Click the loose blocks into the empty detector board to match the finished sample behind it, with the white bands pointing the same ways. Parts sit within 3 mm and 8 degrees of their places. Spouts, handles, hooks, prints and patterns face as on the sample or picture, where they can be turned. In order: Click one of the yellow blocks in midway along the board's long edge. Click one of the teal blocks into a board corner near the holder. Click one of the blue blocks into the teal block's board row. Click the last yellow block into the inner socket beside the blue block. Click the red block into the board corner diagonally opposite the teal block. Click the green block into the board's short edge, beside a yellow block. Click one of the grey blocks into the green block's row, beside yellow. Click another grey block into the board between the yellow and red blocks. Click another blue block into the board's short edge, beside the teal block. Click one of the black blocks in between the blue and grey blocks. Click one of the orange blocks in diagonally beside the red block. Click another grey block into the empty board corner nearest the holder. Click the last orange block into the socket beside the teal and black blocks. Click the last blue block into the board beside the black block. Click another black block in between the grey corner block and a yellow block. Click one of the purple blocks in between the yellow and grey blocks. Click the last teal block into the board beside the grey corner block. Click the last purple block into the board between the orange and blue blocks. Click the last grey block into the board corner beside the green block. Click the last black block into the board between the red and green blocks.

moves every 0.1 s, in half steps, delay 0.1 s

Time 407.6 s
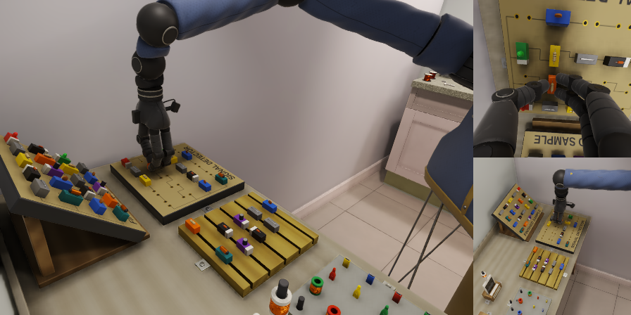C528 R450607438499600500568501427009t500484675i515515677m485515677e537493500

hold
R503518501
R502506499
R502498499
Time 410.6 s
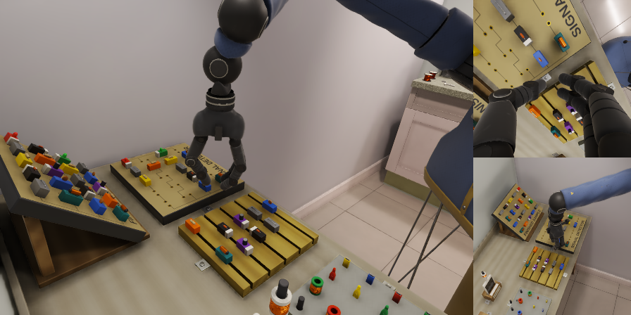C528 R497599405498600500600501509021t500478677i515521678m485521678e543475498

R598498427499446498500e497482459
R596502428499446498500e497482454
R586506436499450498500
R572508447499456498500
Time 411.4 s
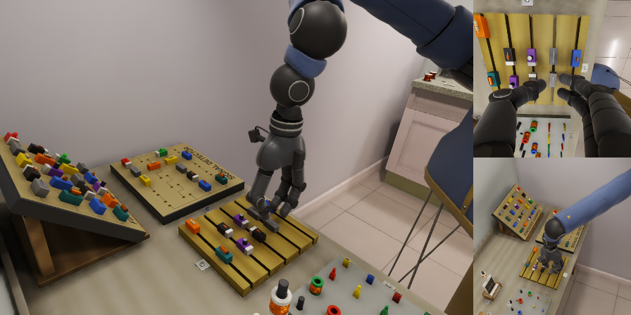C528 R526601384499600499576501565021t500477677i515521678m485521678e542469483

hold
R501498497
hold
hold
R502506499
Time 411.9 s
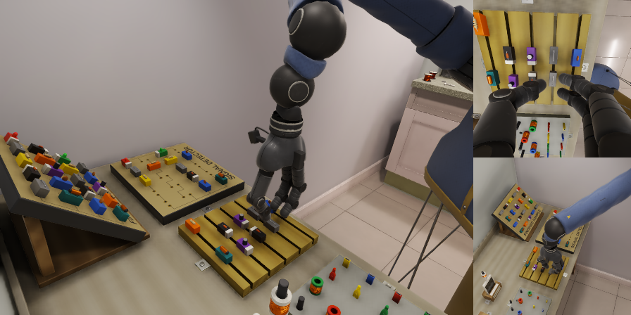C528 R526601384500600499576501565021t500477677i515521678m485521678e542469483

R504514498500502500500
R504522498
R502526499
R502522499
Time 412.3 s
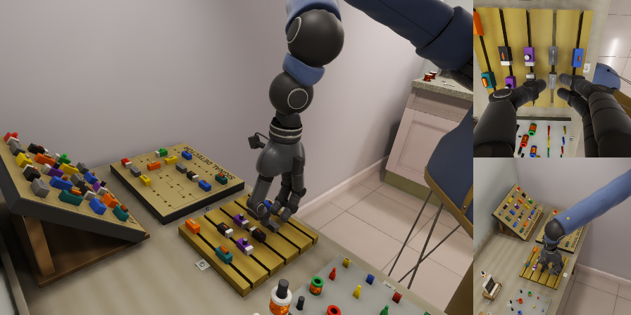C528 R526605384500600499577501564021t500477677i515521678m485521678e541471483

R502514499
R501506497
hold
hold
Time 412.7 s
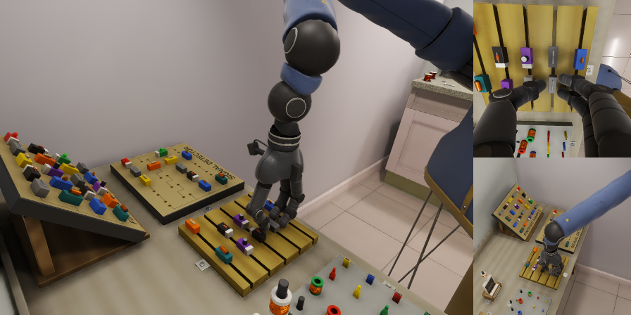C528 R526608384500600499577501564021t500477677i515521678m485521678e540474482

hold
Rt500505500i500496500m500495500
hold
Rt500505500i500496500m500495500
Rt500502500i500495500m500499500
Rt500507497i500495498m500494498
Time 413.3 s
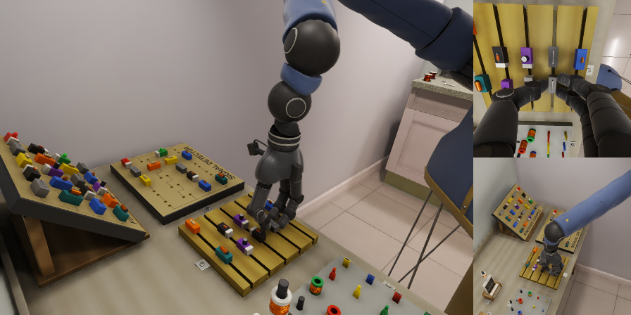C528 R526608384500600499577501564014t500481677i515518678m485517678e540474482

Rt500523489i500483493m500482492
Rt500536479i500473486m500471485
Rt500538476i500470484m500468483
R504492498t500537477e504492495
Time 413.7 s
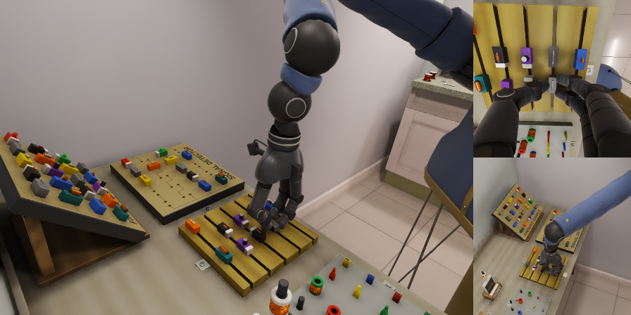C528 R526608384500600499577501564010t500484676i515516677m485516678e540474482

R504480498i500470485m500468484e508484498
R502466499
R499454498
R491450500
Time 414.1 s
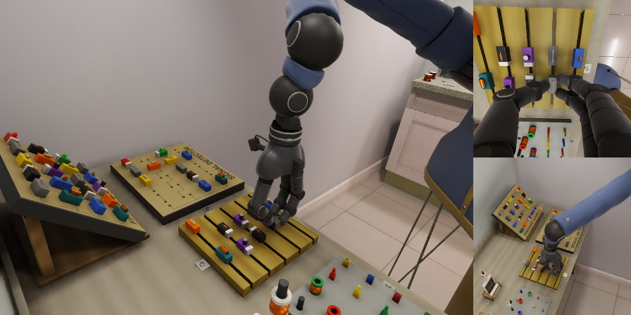C528 R526604384500600499577501564009t500485675i515516677m485516678e541471482

R473454505
R444468513502500499500
R413484522
R390494527502498499500e495506496
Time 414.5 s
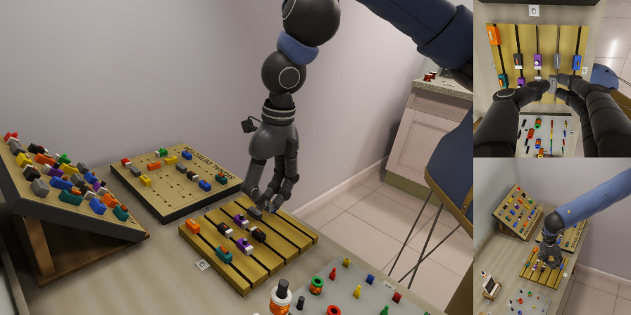C528 R520595385500600499577500564009t500485675i515516677m485516678e544466484

R380498530e494508488
R380498530501498502500e491512482
R379498531501498502500e488516477
R383500531501496502500
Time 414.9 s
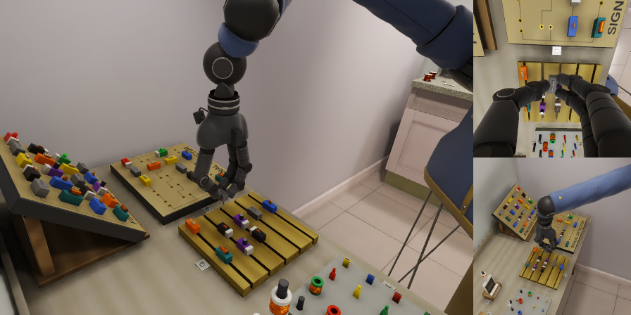C528 R494595392502600500576499565009t500485675i515516677m485516678e543468482

R388504528
R411514523501498502500
R442524514
R471528506
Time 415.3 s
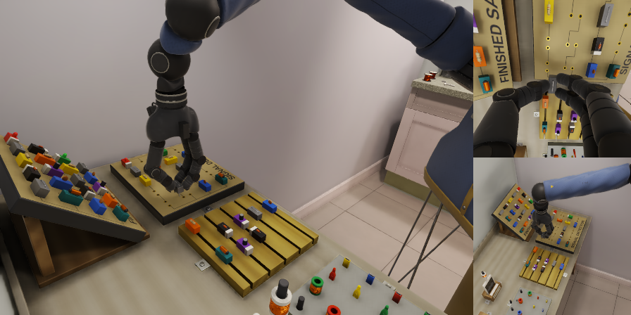C528 R470597398503600500574498567009t500485675i515516677m485516678e540473476

R492524502
R499514498
R503506496501500502500
hold
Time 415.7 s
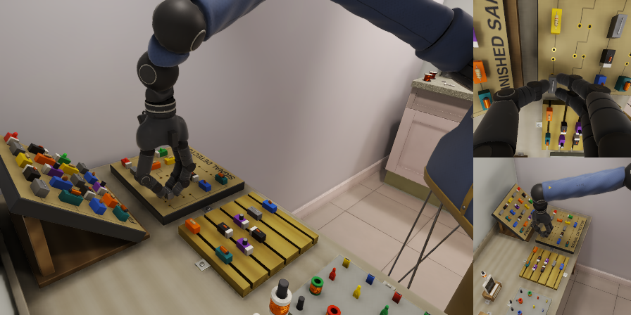C528 R466602399502600500574499567009t500485675i515516677m485516678e538477474

hold
hold
R502500499499500503500
R502504499t500536478i500469484
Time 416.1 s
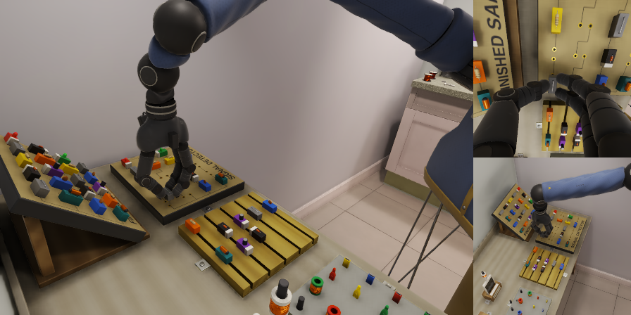C528 R466602399501600500574499567009t500485675i515516677m485516678e538477474

R502510499499502503500
R502512499
R502508499
hold
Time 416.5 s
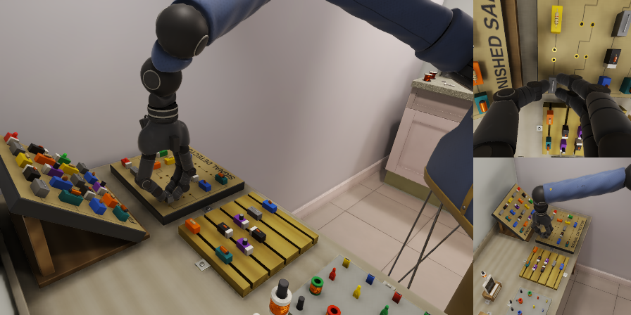C528 R466605399500600500575500566009t500485675i515516677m485516678e537478476

hold
hold
R502508499
R502518499
R502524499
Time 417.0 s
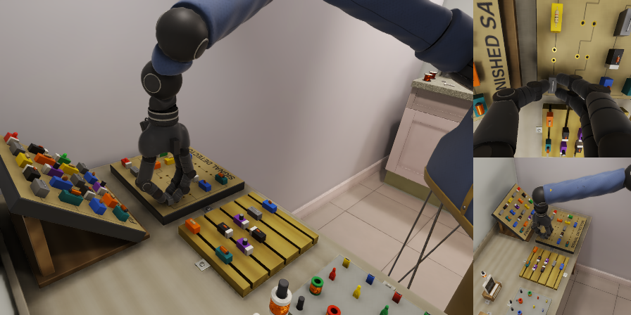C528 R467607399500600500575500566009t500485675i515516677m485516678e537479476

R503524501
R503528501
R503530501
R503532501
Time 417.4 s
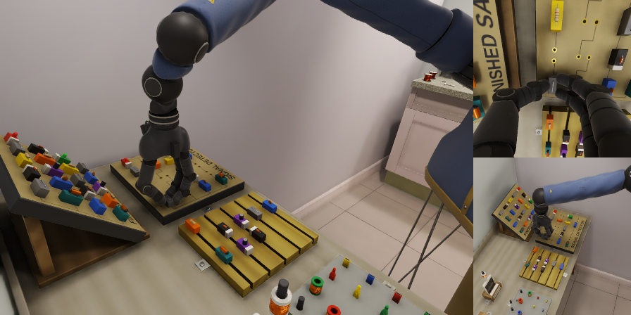C528 R466608399499600499575501566009t500485675i515516677m485516677e536480476

R503530501i500470486
R503518501
R502506499
R502500499e501498497
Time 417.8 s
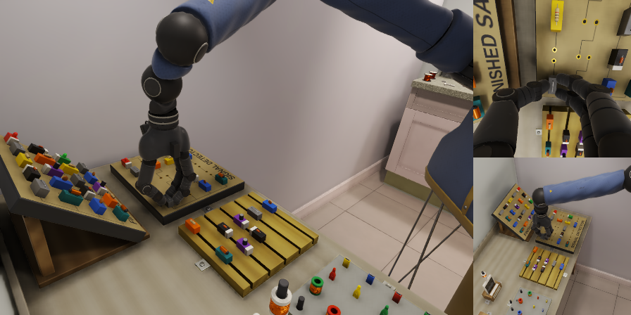C528 R466608399500600500575500566009t500485675i515516677m485516677e536481476

R502494499e501496497
R502494499
R502494499
hold
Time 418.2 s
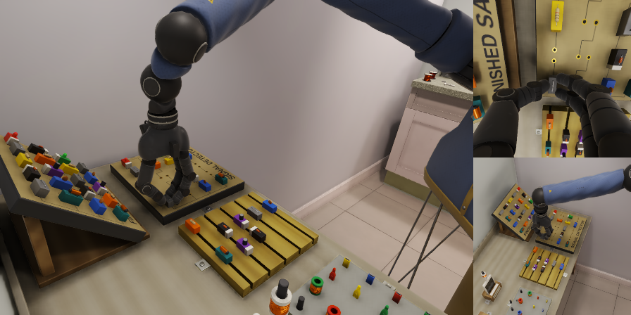C528 R466608399500600500575500567009t500485675i515516677m485516677e537479475

hold
Rt500520491i500484494m500483494
R502496499t500501500i500499500m500499500
Rt500499500i500501500m500501500
R501494497t500498499i500502499m500502499
R501488497t500499499i500502499m500502499
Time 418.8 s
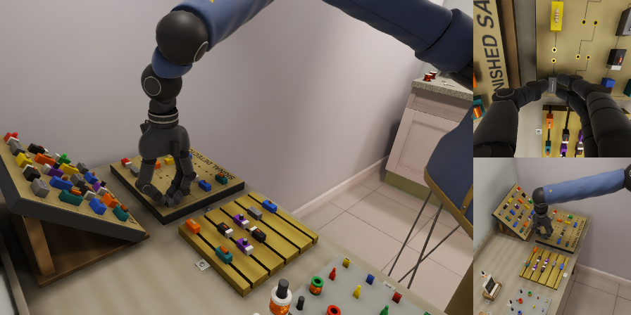C528 R467607399500600500575500566013t500482676i515518678m485518678e537479476

R501478497
R504468498
R506462495t500498501i500501501m500501501
R516470483t500497501i500501501m500502501
